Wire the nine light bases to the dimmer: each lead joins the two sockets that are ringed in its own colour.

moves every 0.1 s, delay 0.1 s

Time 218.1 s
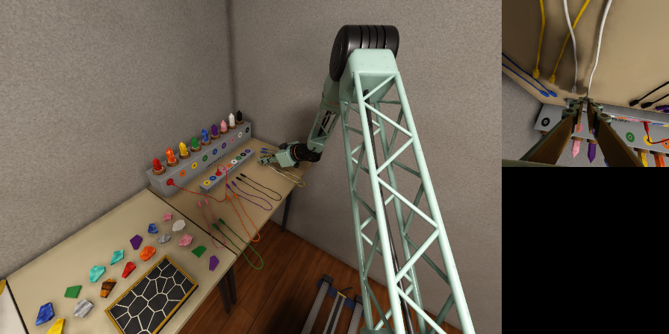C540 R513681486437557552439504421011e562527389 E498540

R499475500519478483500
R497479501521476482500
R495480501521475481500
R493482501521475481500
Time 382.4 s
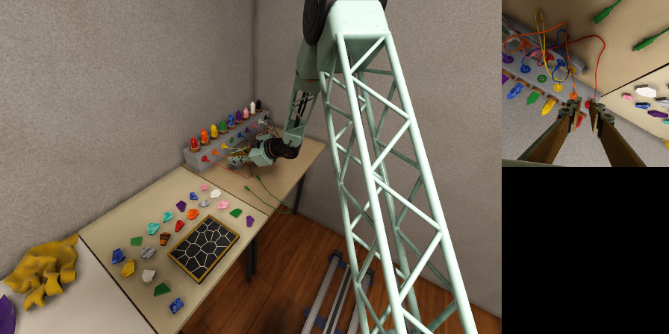C540 R475657459430553548460527412022e539504375 E498540

R510499484485527509500
R511499483487524507500
R511499485491517504500
R509500487495509501500
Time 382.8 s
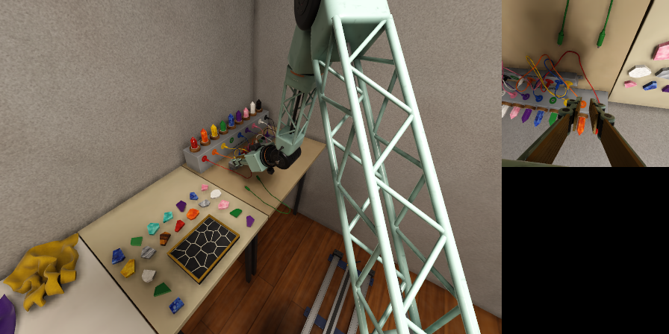C540 R480657452444556561427502431022e533497369 E498540

R505500493
R502499497499500499500
hold
hold
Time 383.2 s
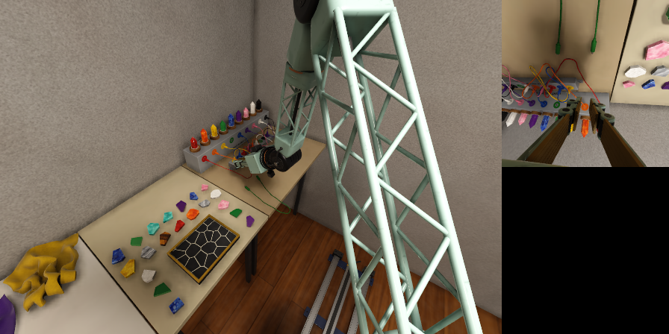C540 R482657449447558562424500435022e532494366 E498540

R502504497500500500500
R506509493
R512516486
R517523480500499500500
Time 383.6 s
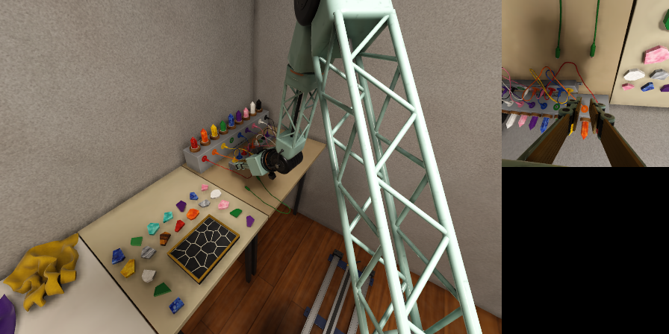C540 R484659448447558562424500435022e532495367 E498540

R520527478500498500500
R520530477
R517530480
R512529485500499500500
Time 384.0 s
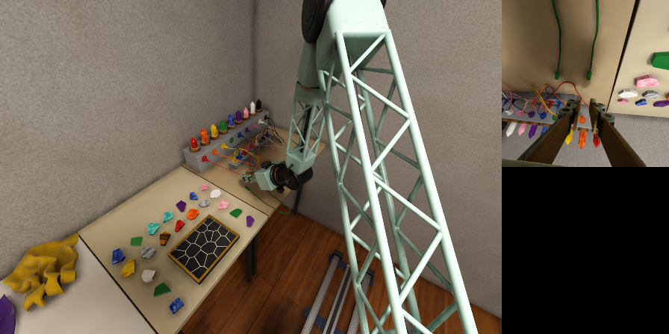C540 R493672437446558562425500434022e538504374 E498540

R507529492
R502527498
R498523501
R498517502
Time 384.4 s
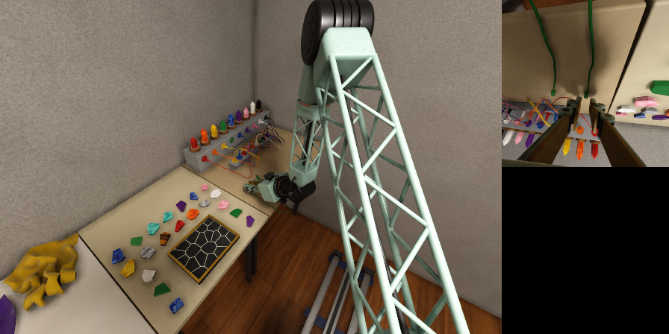C540 R495684434446557561425500433022e541516383 E498540

R498509502
R499504501
hold
hold
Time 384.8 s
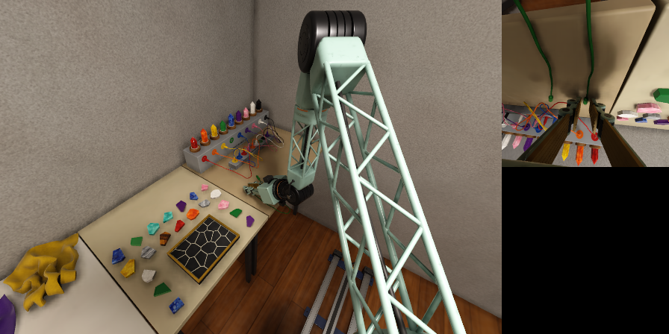C540 R495687435446558561425500433022e540520386 E498540

hold
R500501500500500500490
R500501500500500500490
R500501500500500500490
R500500501500500500481
R500500501
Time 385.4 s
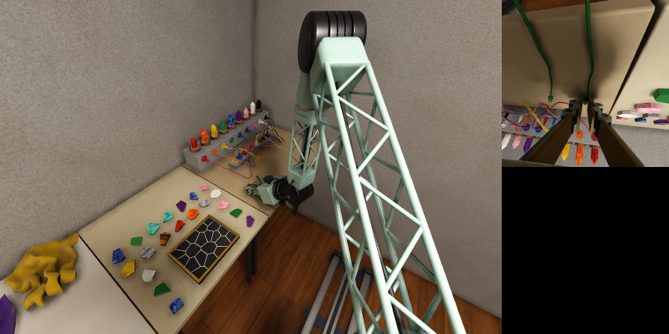C540 R495687435445557561425500433013e541521386 E498540

hold
hold
hold
R500497500
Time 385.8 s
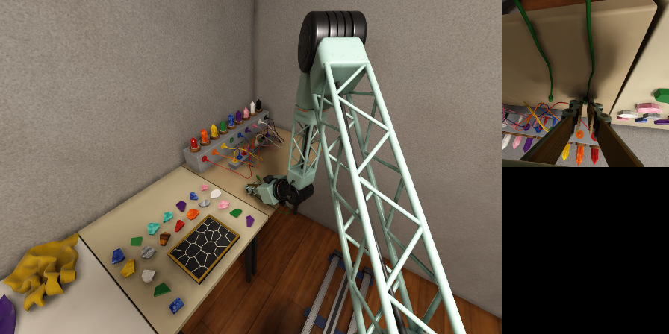C540 R495687435445557561425500433011e541521386 E498540

R500490500
R500479500501499499500
R500467499503497499500
R501457503507492497500
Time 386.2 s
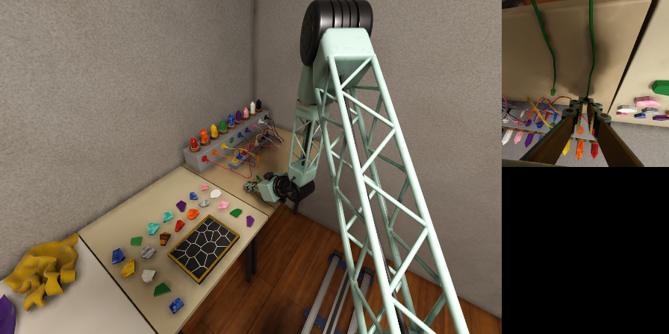C540 R495681435445557561426502433011e541516383 E498540

R503453510512486495500
R505459522517481492500
R507470533521477490500
R509481542523475489500
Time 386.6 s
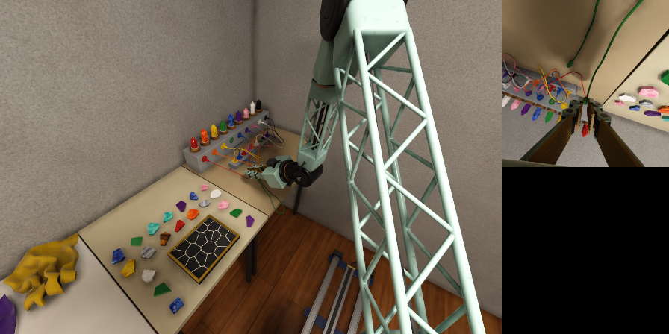C540 R496662442438551559444524421011e547503374 E498540

R510492546523474487500
R510498547524475486500
R510500547524477485500
R509500545525478485500
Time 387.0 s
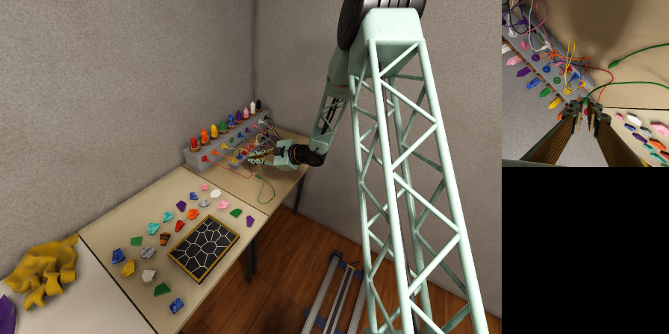C540 R500659461426547548486559421011e558508377 E498540

R508500544525478484500
R507500544525479483500
R507500542524480483500
R507500542524480482500
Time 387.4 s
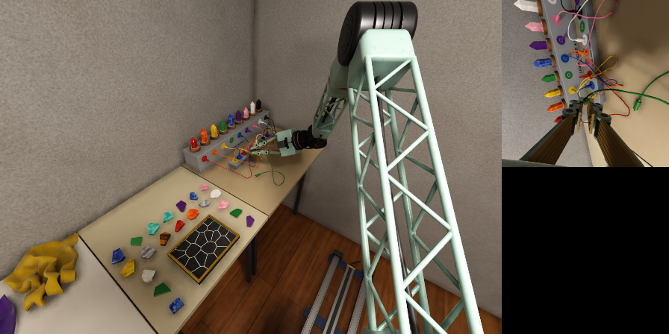C540 R503659480422550538528582450011e563517383 E498540

R506499542525479482500
R505499541525479482500
R505499541524480481500
R505499540524480481500
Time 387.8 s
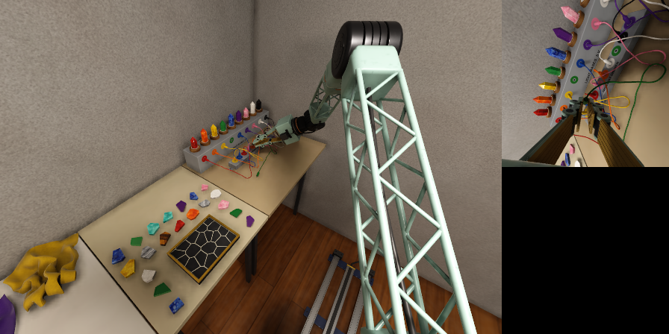C540 R506658498425559530560580495011e563525388 E498540

R504499540524480481500
R504499541524480481500
R504499541523480480500
R504500541521480479500
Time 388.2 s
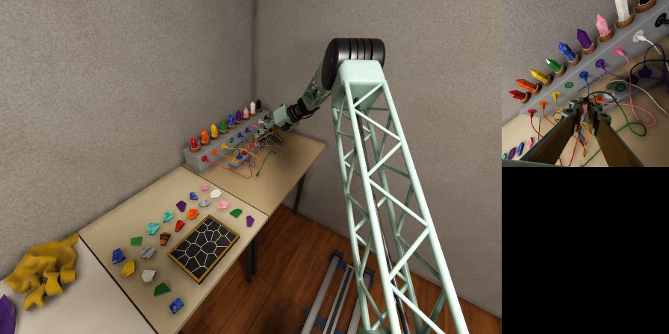C540 R509657516433569527573554542011e559534393 E498540

R503500542521480478500
R503500541520482480500
R504500539517485483500
R503503533514489488500
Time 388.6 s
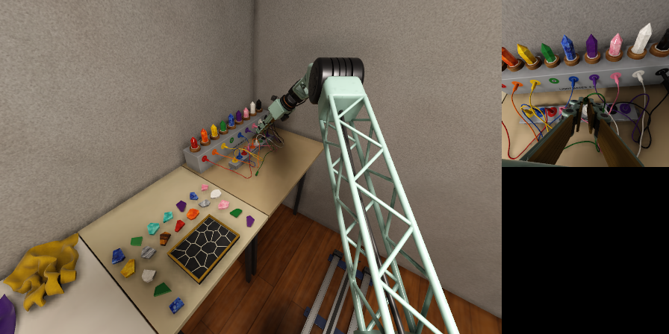C540 R511657533447580529565516574011e554545398 E498540

R501507524510494493500
R500515514506498496500
R500526506503499498500
R500534500501499499500
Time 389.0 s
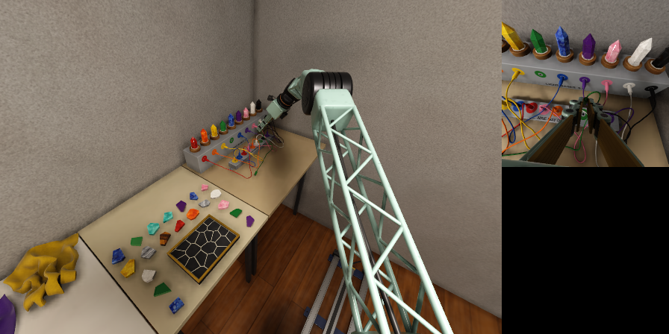C540 R512661542453582533559501581011e551555401 E498540

R504534496
R506524494
R507512493
R505503494
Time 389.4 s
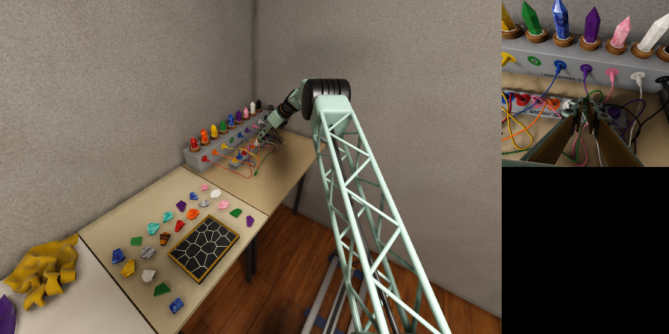C540 R514674540453581534558500581011e552560403 E498540

R503499496
hold
hold
hold
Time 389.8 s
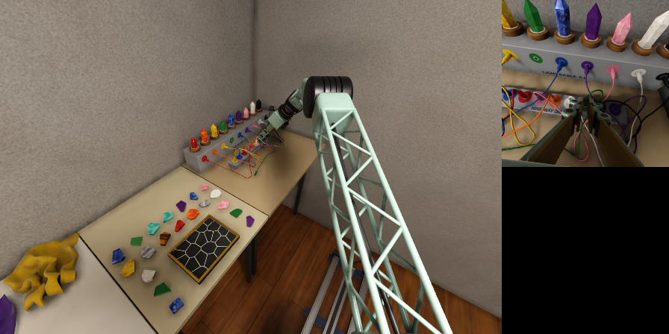C540 R515674539453582533558500581011e552558402 E498540

hold
R502502500
R503503500500500499500
R502503500
R500502500
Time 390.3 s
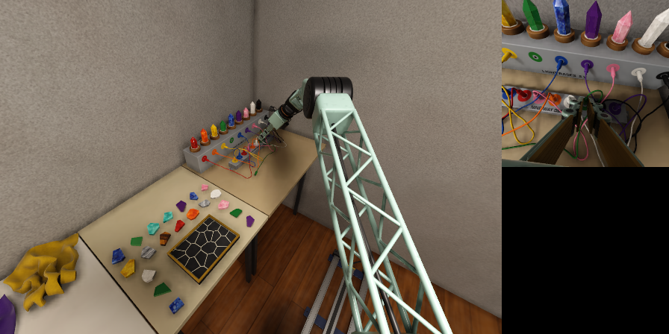C540 R515674539453582533558500581011e553558402 E498540

R500504500
R500506500
R500507500
R500508500
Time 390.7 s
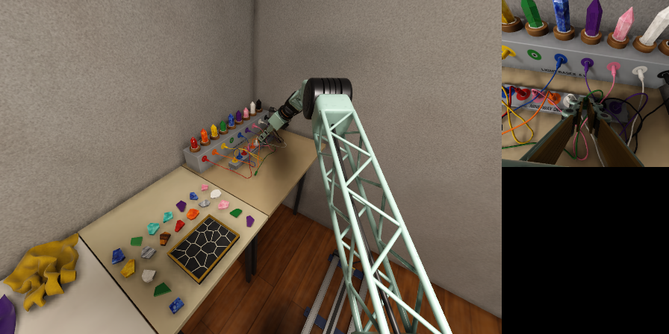C540 R516676539454582533558500581011e552559403 E498540

R500510500
R499512500
R499514500
R499515500
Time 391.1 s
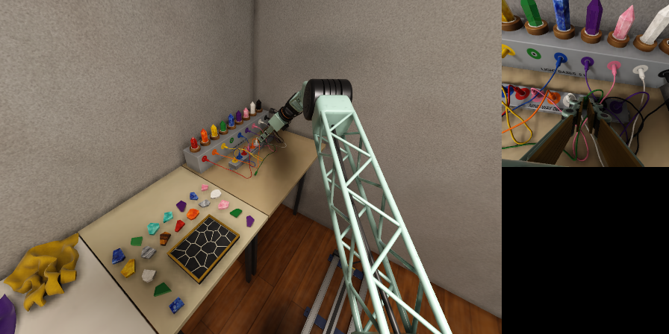C540 R516677539453582534558500581011e553560403 E498540

R500513500
hold
hold
R500508500
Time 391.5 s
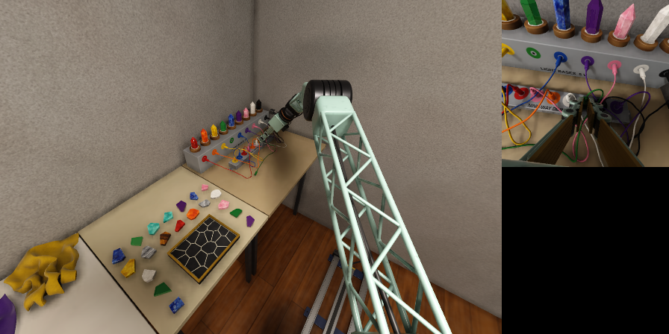C540 R516678539453581534558500581011e553561403 E498540

R500503500499500499511
R500502500
hold
hold
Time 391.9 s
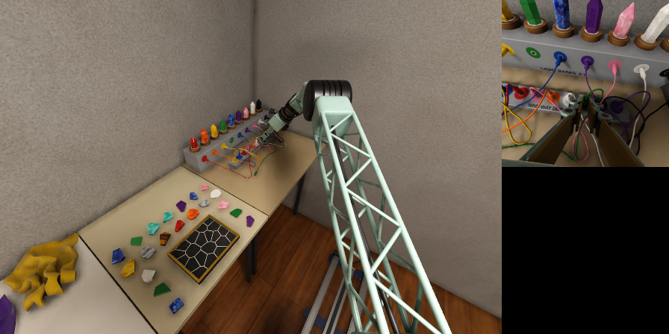C540 R516678539453582533558500581020e553561403 E498540

R500500499
R502496498
R505489496
R508476494500499499500
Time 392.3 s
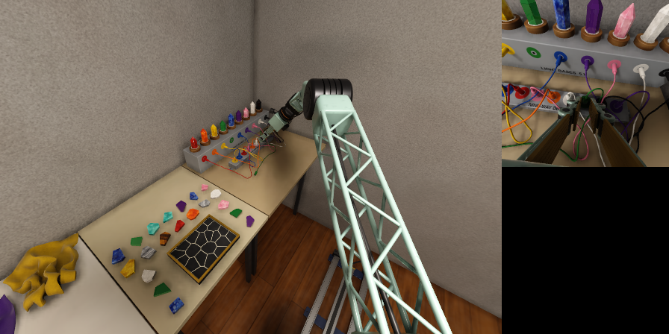C540 R516677538453582533558500581022e553560403 E498540

R510465493500497499500
R507464492500494498500
R502470492500489496500
R497477483500483495500
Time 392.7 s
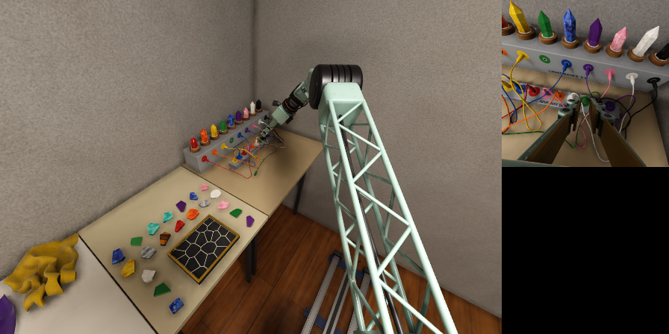C540 R519665536453582532555498584022e555550400 E498540

R496483472501478493500
R494489461502472492500
R492494454501468491500
R491498451501466490500
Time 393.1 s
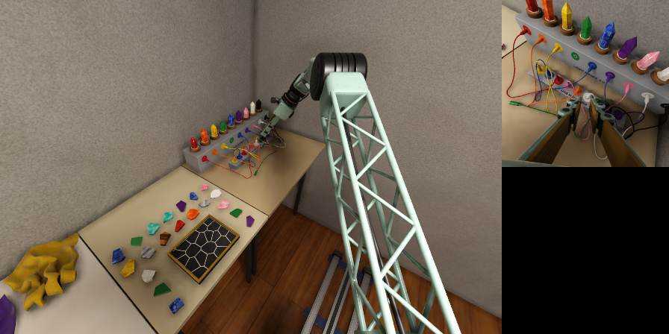C540 R518656522454587518519490598022e554542397 E498540

R490499450501465489500
R490499450501466489500
R491499450501466488500
R490499448501465488500
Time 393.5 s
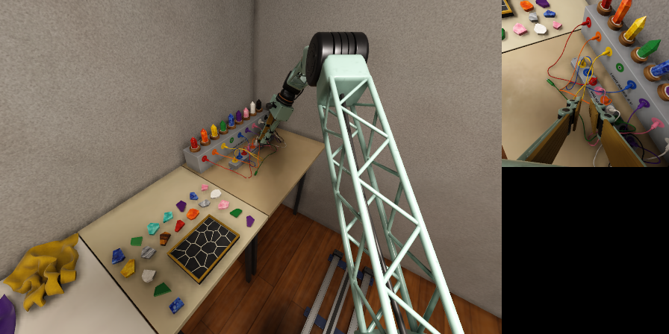C540 R514656503461592504474485595022e548530391 E498540

R489499448500465488500
R489500449500466488500
R489502450500467488500
R490506452500469489500
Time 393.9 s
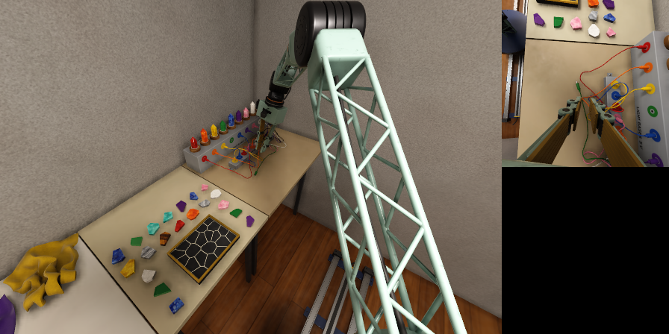C540 R509656478480598492425490565022e538517383 E498540

R491512458500473490500
R494520470500480493500
R496526481499487495500
R499524491
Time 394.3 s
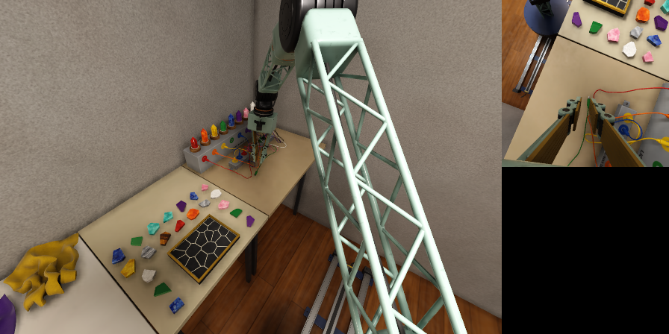C540 R507660463494599491407498537022e528508376 E498540

R499517497499498499500
R500508500
hold
R500501500
